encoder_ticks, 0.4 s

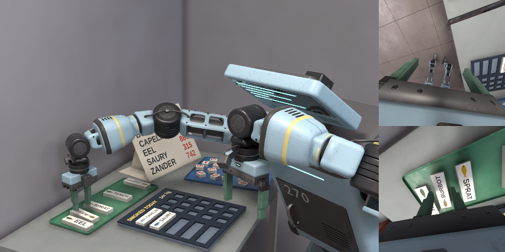R joints -46 134 46 45 122 -77 -117, 605 -547 50, 0 0 -100, -95 -30 0, 40. L joints 145 23 -89 102 -63 96 -100, 428 62 249, 0 0 -100, 0 -100 0, 110. Torso joints 394. Base. Camera 1109 813 741, -55 -79 -28, -82 57 0
1523,3577,2573,2554,3434,1173,722,40,3699,2314,1035,3204,1331,3143,910,110,394,0,0,2048

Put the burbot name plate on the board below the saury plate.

1521,3578,2574,2550,3433,1176,718,40,3698,2313,1035,3204,1331,3143,910,110,394,0,0,2048
